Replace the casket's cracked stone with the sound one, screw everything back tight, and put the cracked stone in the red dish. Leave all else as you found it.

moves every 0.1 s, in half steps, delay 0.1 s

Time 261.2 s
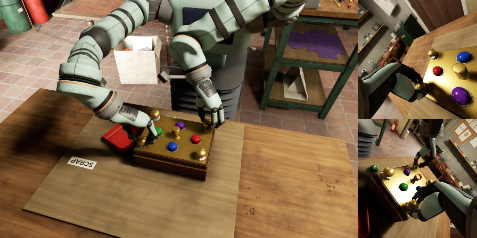C545 R471610343499600500598501481018t512524604i520555605m506555605e432581414 L514610357500600500442500582017t513476604i520446605m505445605e564530388

R502498504498610498500 L502498504500610502500
R502498504498610498500t503515495 L502498502500610500500
R502498504500610498500i498492498 L502498502500610500500e607560483
R502498504500610498500 L504498502500610502500
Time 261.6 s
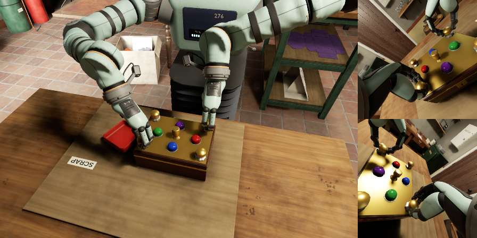C545 R471610343499600500553501415017t511524604i521554605m505554605e419578423 L514610357501600500521500598017t513476604i520447605m505445605e589539381

R502498504498610500500 L504498502502608502500
R502498502498606500500 L502498502502606500500
R502498502500604500500 L500498500500602502500e529564489
R500498502500606500500 L500498500500602502500
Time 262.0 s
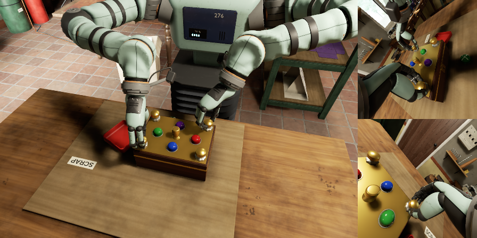C545 R471610343501600500475500403017t512525604i520555605m505555605e424569420 L514610357502600500586499551017t513476604i520446605m505445605e605549381

R502498502500608502500 L502498500502606502500
R500498502500610502500e605452460 L500498500502610502500
R500496502500608502500 L498498502502608502500
R500496502500574502500 L498498502502574502500
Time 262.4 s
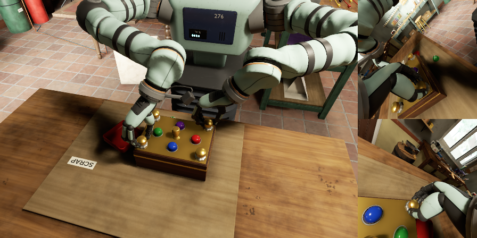C545 R471611343501600500413501451017t512525604i520555605m505554604e442559411 L514610357500600499597499475017t514475604i520446605m505445605e603564376

R500496502500528502500 L498498502502530500500
hold
Rt503513496m500493498 Lt498486496m500507498
Rt502508498i499494498m500496499 Lt498488496i499507498m500506498
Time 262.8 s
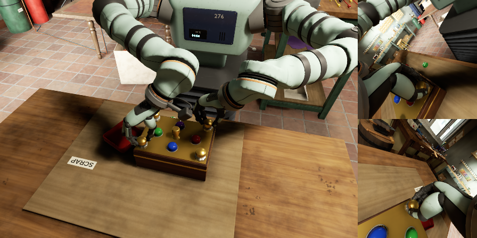C545 R471610343500600500402500482017t512525604i520555605m505554604e452556408 L514610357500600500583500444017t514475604i520446605m505445605e597567374

R500496504500498500500t501503499i500497499m500498499 L498498504500496500500t499495498i499503499m500502499
R498496504500494500500t500499500i500501500m500500499 L498498502500492500500t501500500i500499500m500499500
R498496504500484500500m500501500 L500498502500484500500t501501500i500498500
R500498502500472500500t500499500i500502500m500502500 L500498502500472500500t501501500i500498500m500498500
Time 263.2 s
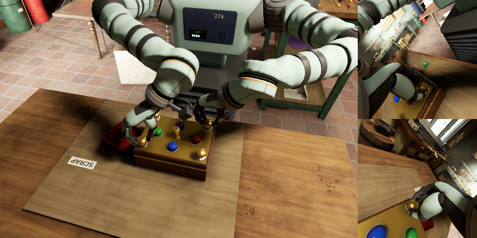C545 R471610343500600500402500480019t513524604i521556605m505555605e451556408 L514610357500600500585500447019t514477604i520446605m506445605e598567375

R500498502500442500500t500498500i500502500m500503500 L498498502500442498500t500502500i500498500m500498500
R498498504500410498500i500503500 L498496502500410498500t500502500i500498500m500498500
R498498504500396498500t500498500m500502500 L500496504500396500500i500498500m500498500
R498496504500394500500m500501500 L498496504500396502500m500499500
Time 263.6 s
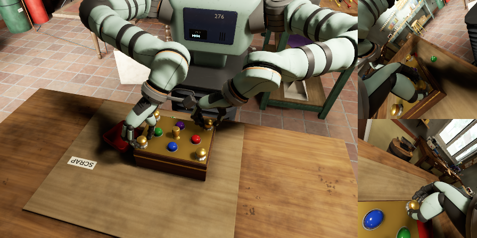C545 R472611343500600500420500441023t512522604i520558606m505558605e439559412 L514611357501600500599499488024t514479604i521443605m506442605e605562377

R496496504500396500500 L498496504500396502500
R496498502500396498500t500499500 L498496502500396500500t499501500i500499500
R498500500500394498500 L498496500500394500500e444446501
R498498500500392498500 L498496500498390500500i499499500
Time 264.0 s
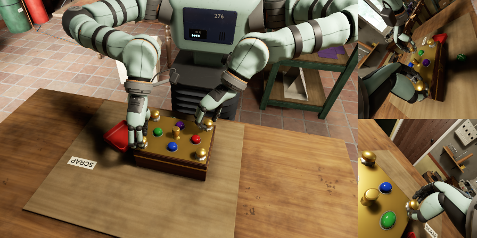C545 R471610344500600501486501401026t512521604i520560606m505559605e422569420 L514611357500600501579499561026t514480604i521441605m506441605e605549380

R498498502500390498500t500499501m501501501 L498496500498388498500m500499500
R498498502500390498500 L498496500498390498500
R500498500500390498500 L500496500498390498500
R502498500500390500500 L500496500500388498500
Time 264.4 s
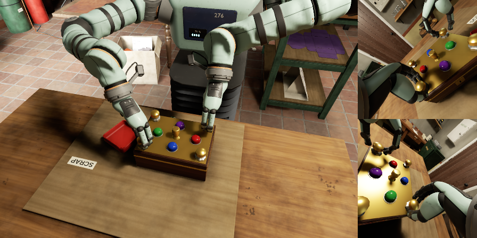C545 R471610344500600500563501423027t512519605i520560606m505560605e419578423 L514611357499600501509499600027t513480604i520440605m506440605e586537382

R502498500500392500500 L500496500500390498500
R504496502500396500500 L500496502500396498500
R504496504498418500500 L500494504500418498500
R504496504498458502500 L500494504500460498500
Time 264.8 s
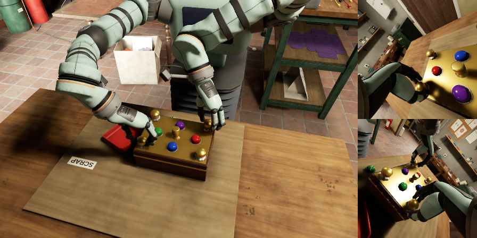C545 R471611343501600501600499493028t512519605i520560606m506560606e435579412 L514611356499600500433499574027t513480604i520440605m506440605e562530388

L500496504500490500500
R503496506
hold
hold
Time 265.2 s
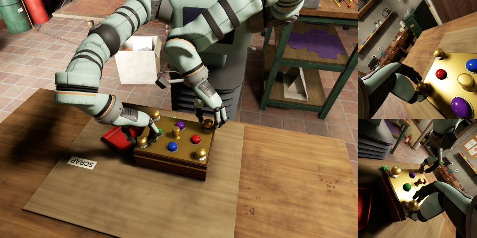C545 R471610343500600500599500511028t512519605i520560606m506560606e442576409 L514610357500600500421500561027t513480604i520440605m506440605e557530390

Rt501506500i500494500m500494500 Lt499496500i500505500m500504500
hold
R502496504500502500500t500506500i500494500m500494500 L502498502500502500500i500505500m500504500
Rt500504499i499498499m500499499 Lt500497500i500504500m500499500
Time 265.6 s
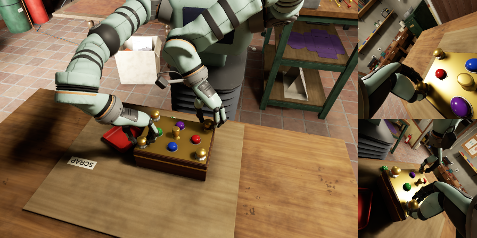C545 R471610343500600500599500510020t513523605i521556606m506556606e442576409 L514610357500600500421500562021t513478604i520445605m506443605e558530390

R501498506500502500500t501510497i499496498m499497498 Lt500498500i500502500m500501500
R501498506500504500500t502516494i498493497m499494496 L500498502500504500500t501492498i500504499m499504499
R502496504500516500500 L500498504500518500500t501487497i499506498m499507498
R502496504500534500500t502516495i499491498m500492497 L502496504500534500500t501490497i499505498m500505498
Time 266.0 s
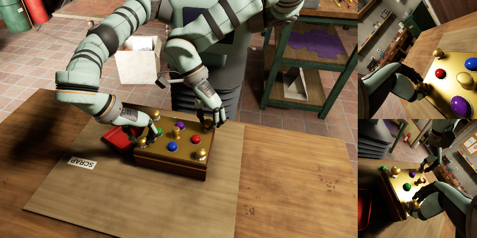C545 R471611343500600500600500507018t512525604i520556605m505555605e441577410 L514611357500600500423500564019t513476604i520446606m505443605e558530390

R502496504500562500500i499491498m500493498 L504496504500560500500t501490497i499506498m500506498
R502496504500584500500 L504498504500582500500t500491497
R503496506498592500500 L504498504500592500500t499489497
R502496504498594500500 L504498502500594500500t498488496i499507498m500506498
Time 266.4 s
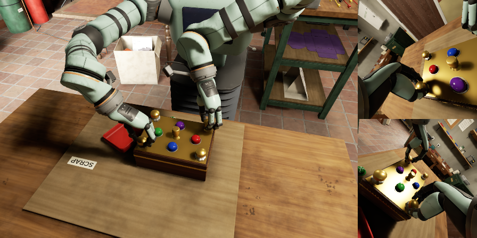C545 R471611343499600501591501458017t512525604i520555605m505555605e428580417 L514611357500600500463500593017t515475604i520446605m505444605e569530386

R502496504498594498500 L504498502500594502500t498487496m500507498
R502496504500594498500 L504498502500596502500t498486496i499507498
R502496504500594498500 L504498502500596502500
R502496502500596500500 L506498501500594500500e580546496
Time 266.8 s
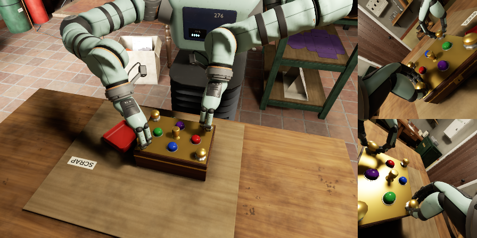C545 R471611343500600501541501409017t511525604i520556605m505555605e418576424 L514610357500600500534500594016t514475604i520447605m505445605e590539381

R502496502500596500500 L506498499500596500500
R502496502498596500500 L504498500502596502500
R502496502500596502500 L504498498502594502500
R502496502500596502500 L504498498500594502500
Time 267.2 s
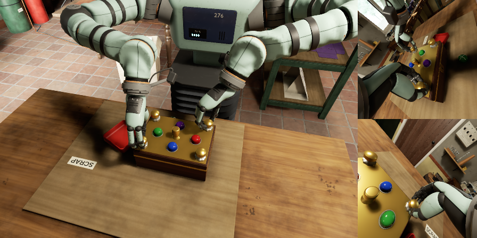C545 R471611344501600500471500404017t511526604i521556605m505555605e423567420 L514610358501600500587499549016t514475604i520447605m505445605e604548381

R500496500500596502500t505515495i498490497 L502498498500594502500t497486495
R500496500500588502500 L500498498500588502500
R500496502500554502500 L500498498500556502500
R500494502500520502500 L498498498502522502500
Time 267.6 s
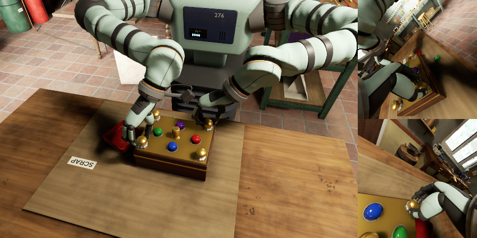C545 R472611343501600500419500442017t511526604i521555605m505555605e438559413 L514610357500600500599500486016t515475604i520447605m505445605e605560378

hold
R498496502
R500496502500506500500 L500498500500504500500
R500496502500532500500 L500498500500530498500
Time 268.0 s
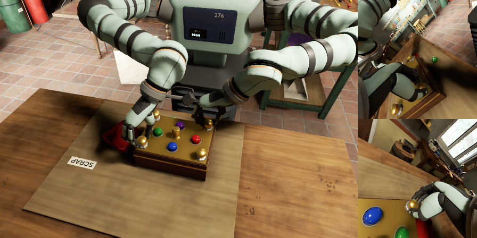C545 R471611344500600500416500446017t511525604i521555605m505555605e440558412 L514610357500600500598500480016t515475604i520447605m505445605e604562377

R500496500500554500500 L498498498500552498500t495486495
R500496500500540500500t507515495 L498498498500540500500
hold
hold
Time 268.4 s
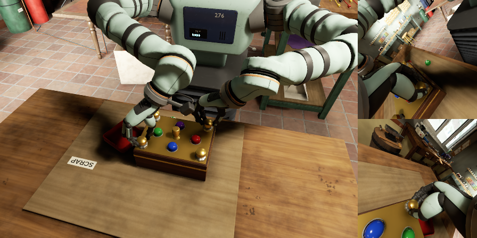C545 R472610343500600499405500470017t511525604i521555605m505554605e448556409 L515610357500600500589500455016t514475604i520447605m505445605e600566375

hold
L498498500502500500500
hold
R496498500 L498498500500500500500
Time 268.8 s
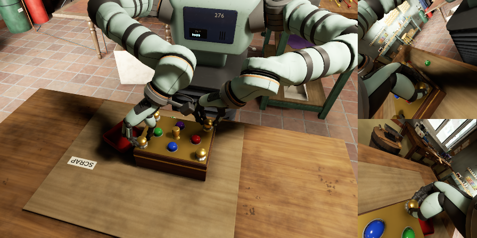C545 R472610343500600500405500470017t512525604i521555605m505554605e448556409 L515610357500600500589500455016t514475604i520447605m505445605e600566375

hold
hold
L496498498500530498500
L496498498500556498500
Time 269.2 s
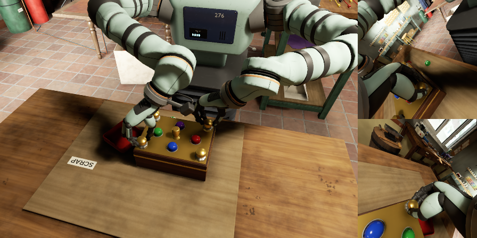C545 R471610343500600500405500470017t512525604i521555605m505554605e448556409 L515610357500600500588500452016t513475604i520447605m505444605e600566375

L496498500502542500500
L496498500
L496498500500504500500
hold
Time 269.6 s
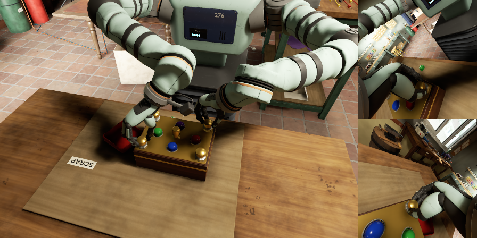C545 R471610343500600500405500470017t512525604i521554605m505554605e448556409 L515610357500600500574500432016t513475604i520447605m505444605e593568374

hold
L496498500500530498500e463514494
L496498500500556498500e439530492
L494498501500542500500
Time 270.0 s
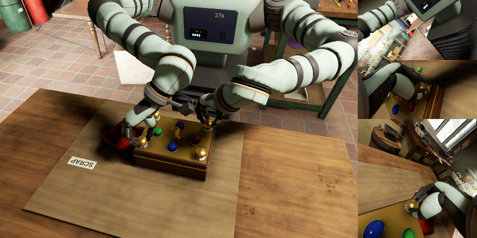C545 R471610343500600500405500470017t512525604i521554605m505554605e448556409 L515610357500600500562500422016t513475604i520447605m505444605e591569373

hold
Lt494486495
hold
L498498502
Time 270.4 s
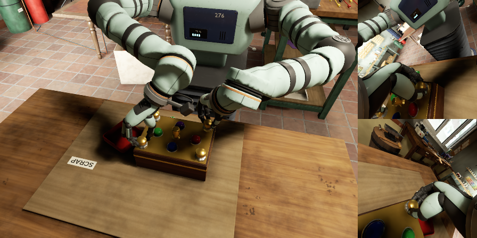C545 R471610343500600500405500470017t512525604i521554605m505554605e448556409 L515610357499600500552500415016t514475604i520447605m505445605e586572373

hold
Rt505517495i498491497m500495498
hold
Lt495488497i499505499m500506498
L496498502500498500500t498495499i499502500m500503499
L494498503500494500500t500501500i500499500m500499500
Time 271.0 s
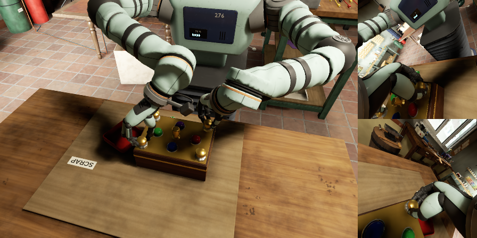C545 R471610343500600500405500470017t512524604i520554605m505554605e448556409 L515610357500600500552500415017t513475604i520447605m505444605e586572373

L494498503502484498500
L496498502502472498500t500501500i500498500m500498500
L498498502500450500500t499501500i500498500m500497500
L498498502500428500500t499502500i500497500m500497500
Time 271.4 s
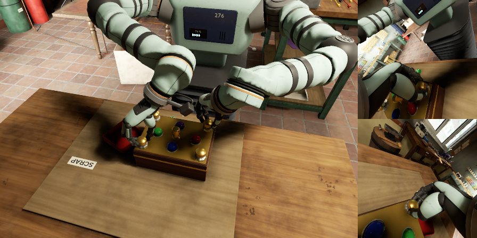C545 R471610343500600500405500470017t512524604i520554605m505554604e448556409 L514611357500600500566500425021t514478604i520445605m505443605e592572373

L500496502500418500500m500498500
L500496502500414500500t500501499i500499500
L498498502500414502500t500501500i500498500e550464517
L498496502500418502500
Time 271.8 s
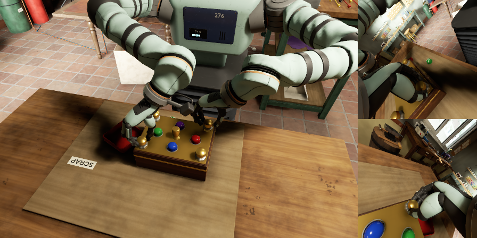C545 R471610343500600500405500470017t512524604i520554605m505554604e448556409 L515611357501600500595499470025t513479604i520443605m505440605e602570376

L498496502500444502500
Lt500501500
hold
L498496502500500500500
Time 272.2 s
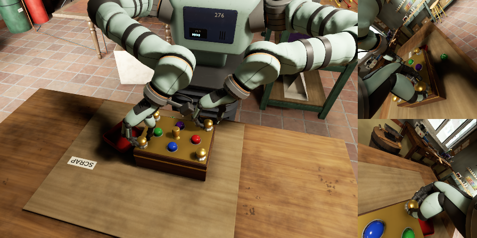C545 R471610343500600500405500470017t512524604i520554605m505554604e448556409 L514611357500600500599500511027t513480604i520441605m505440605e608563378

Li500499500
Lt500499500i500502500m500502500
Lt500496500i500505500m500505500
Rm500496499
Lt500496500i500505500m500505500
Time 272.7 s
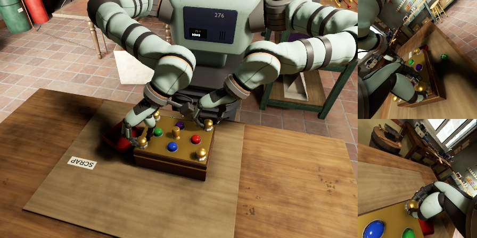C545 R471610343500600500405500470017t512524604i520554605m505554604e448556409 L514610357500600500599500511025t513480604i520443605m505442605e608563378

L498498502500502500500t500497500i499500500m500500499
Lt500499499i499502499m500502499
L500498502500504498500t501492498i499505498m500504498
L500498502500514500500t501487496i499508498m500507498
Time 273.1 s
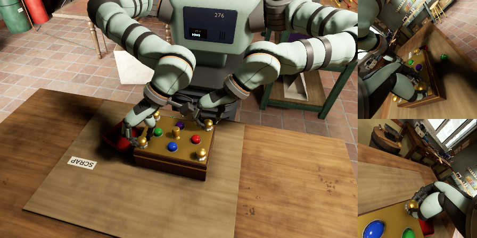C545 R471610343500600500405500470017t512524604i520554605m505554605e448556409 L514610357500600500600500510021t513478604i520444605m505444605e608563378

L498498502500528500500t501486496i499509498m500508497
L498498502500534500500
L498498502500532500500
L498498502500520500500t499486496
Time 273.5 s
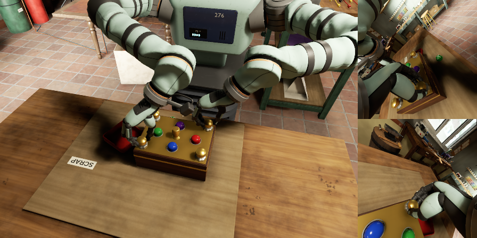C545 R471610343500600500405500470017t512524604i520554605m505554605e448556409 L514610357500600500600500492018t514476604i520446605m505446605e606566377

hold
hold
hold
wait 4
L498498502500532500500t497486496i499507498m500506499
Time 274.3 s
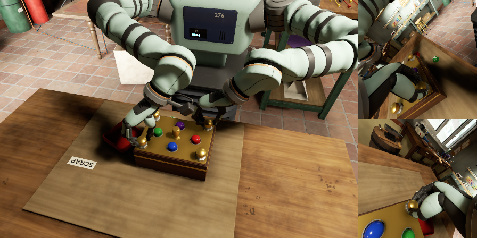C545 R471610343500600500405500470017t512524604i520554605m505554605e448556409 L514610357500600501599500484017t515476604i520447605m505446604e605567377

L498498502500558500500
L496498504500544500500t496489497i499506498m500505499
Lt496487496i499507498
Lt496486496m500506498
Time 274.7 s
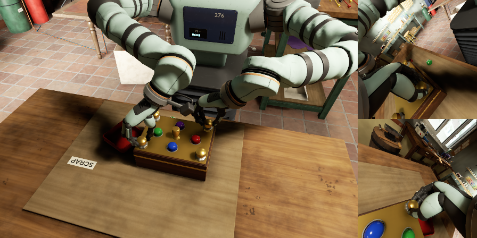C545 R471610343500600500405500470017t512524604i520554605m505554605e448556409 L514610357500600501591501458017t515476604i520447605m505446605e600570375

L498498502i499506498
Rt503513496i498493498m501497499 Lt497489497i499504499m500504498
Rt501504499i499498500m500499500 Lt499496499i500501499m500502499
Rt500499500i500501500m500501500 Lt500501500i500499500m500499500
Rt500499500i500501500 Lt500501500i500499500m500499500
Rt501499500i500502500m500502500 Lt500502500i500498500m500498500
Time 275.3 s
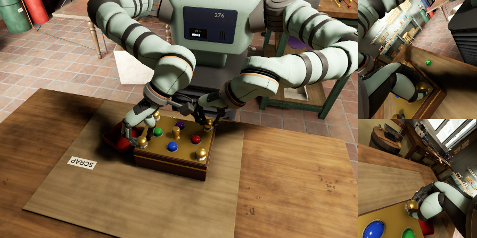C545 R471610343500600500405500470020t512522605i520555605m505555605e448556409 L514610357500600501590500457020t515478604i521446605m505445605e600570375

Rt501498500i500503500m500503500 Lt500502500i500497500m500497500
Rt501495500i500506500m500506500 Lt499506500i500493500m500494500
Rt501489500i500510500m500510500 Lt498511500i500489500m500490500
Rt500491500 Lt498508500
Rt500494500
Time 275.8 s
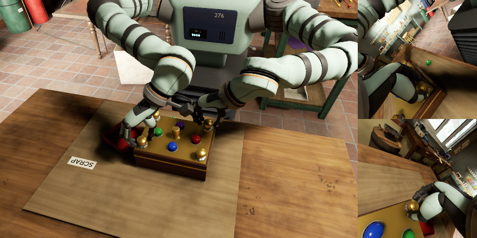C545 R471611343500600500405500470031t512517605i520561605m505561605e448556409 L514610357500600501590500457031t514483604i521439605m505439605e600570375

hold
hold
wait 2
R498494504 L500496502
R500478504 L500488502
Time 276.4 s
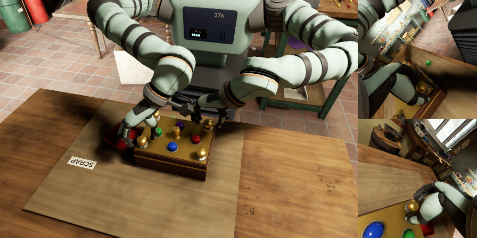C545 R471611343500600500405500470042t512511605i520566605m505566605e448556409 L514610357500600501590500457042t513488604i521434605m505434605e600570375

R501460506500496500500 L500476504498498500500
R508452523500470500500 L502468504498490500500
R518456544500442500500 L509464505500480500500
R524474562500430500500 L517464506500468500500
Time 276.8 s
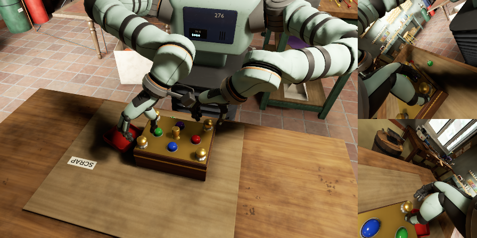C545 R472604345500600500408500461042t512511605i520566605m505566605e445552411 L514607357500600500591500460042t513488604i521434605m505434605e601568375

R529496572502428500500e427520531 L523472506500456500500
R531506575502428500500e430538529 L529478505500452500500
R531510573502428500500e435542531 L533482505500452500500
R531510573502426500500 L535488507502452500500
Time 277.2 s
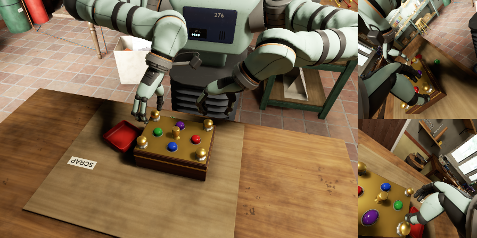C545 R478602359500600499441499420042t512511605i520566605m505566605e429554419 L519601358500600500599500489042t513488604i521434605m505434605e610562379

R533510575502426500500 L535488507500452500500e539464528
R531514575500426500500 L533488507500452500500e533466527
R529522570502426498500 L535486507500452500500
R523540554502426498500 L535488507500452498500
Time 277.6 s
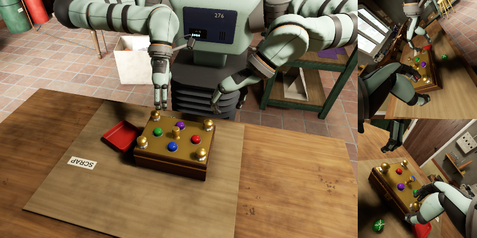C545 R485605375499600499492499400042t512511605i520566605m505566605e417562426 L527599359500600500597501525042t513488604i521434605m505434605e619555386

R516560537502428500500 L533490507502452498500
R508570519502430500500 L533490505502452500500
R503570508500438498500 L533488505500454500500
R500556504500462498500 L529490505500462500500
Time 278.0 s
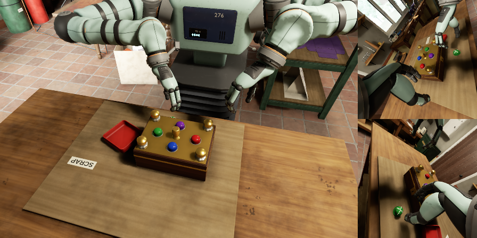C545 R489616383499600500545500411042t512511605i520566605m505566605e410578432 L534597360500600500581500558042t513488604i521434605m505434605e625550391

R500538502 L521492506500472500500
R500522502 L513494505500482498500
R500508502 L506496501500492498500
hold
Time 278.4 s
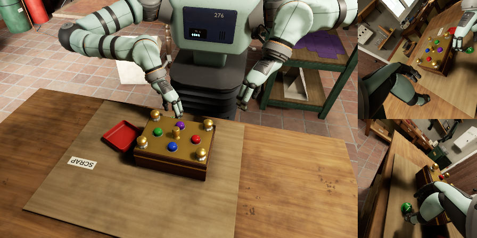C545 R489626383500600500559500419042t512511605i520566605m505566605e409586435 L539595360500600500566500575042t513488604i521434605m505434605e627547394

hold
R500498502 L500496504500500500500
L500496504
hold
